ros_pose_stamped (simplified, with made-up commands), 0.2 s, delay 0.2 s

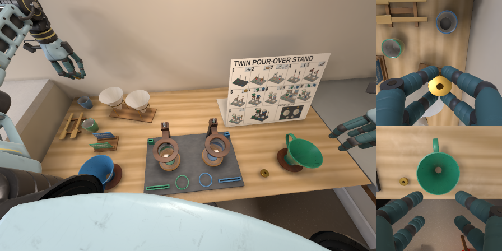R 362 -380 1020, 0 0 -100, 30 -95 0, 40, tips 19 -28 131, 19 28 131, -19 29 131, -19 -28 131. L 491 563 992, 0 0 -100, 95 30 0, 3, tips 19 10 131, 19 -9 130, -19 -9 131, -19 9 130. Base. Head 12 57. Camera 122 14 1338, 53 11 -84, 20 -98 0
right_pose: {position: {x: 0.3621, y: -0.3799, z: 1.0200}, orientation: {x: -0.988, y: -0.152, z: -0.001, w: 0.001}}
right_gripper: {position: 0.0396}
right_thumb: {thumb_x: 0.0186, thumb_y: -0.0279, thumb_z: 0.1310}
right_index: {index_x: 0.0186, index_y: 0.0279, index_z: 0.1311}
right_middle: {middle_x: -0.0186, middle_y: 0.0286, middle_z: 0.1308}
right_ring: {ring_x: -0.0186, ring_y: -0.0281, ring_z: 0.1309}
left_pose: {position: {x: 0.4907, y: 0.5626, z: 0.9916}, orientation: {x: -0.590, y: -0.807, z: 0.001, w: 0.002}}
left_gripper: {position: 0.0028}
left_thumb: {thumb_x: 0.0186, thumb_y: 0.0102, thumb_z: 0.1310}
left_index: {index_x: 0.0186, index_y: -0.0088, index_z: 0.1303}
left_middle: {middle_x: -0.0186, middle_y: -0.0087, middle_z: 0.1306}
left_ring: {ring_x: -0.0186, ring_y: 0.0091, ring_z: 0.1302}
base: {forward: 0.0000, left: 0.0000, turn_left: 0.000}
head: {pan: 0.202, tilt: 1.001}

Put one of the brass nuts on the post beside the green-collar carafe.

right_pose: {position: {x: 0.3616, y: -0.3796, z: 1.0203}, orientation: {x: -0.988, y: -0.152, z: -0.002, w: 0.001}}
right_gripper: {position: 0.0398}
right_index: {index_x: 0.0186, index_y: 0.0280, index_z: 0.1311}
right_ring: {ring_x: -0.0186, ring_y: -0.0282, ring_z: 0.1309}
left_pose: {position: {x: 0.4905, y: 0.5631, z: 0.9919}, orientation: {x: -0.590, y: -0.807, z: 0.001, w: 0.002}}
left_gripper: {position: 0.0036}
left_thumb: {thumb_x: 0.0185, thumb_y: 0.0107, thumb_z: 0.1310}
left_index: {index_x: 0.0186, index_y: -0.0096, index_z: 0.1312}
left_middle: {middle_x: -0.0186, middle_y: -0.0088, middle_z: 0.1308}
left_ring: {ring_x: -0.0186, ring_y: 0.0097, ring_z: 0.1310}
base: {forward: -0.0451, left: -0.0102, turn_left: 0.109}
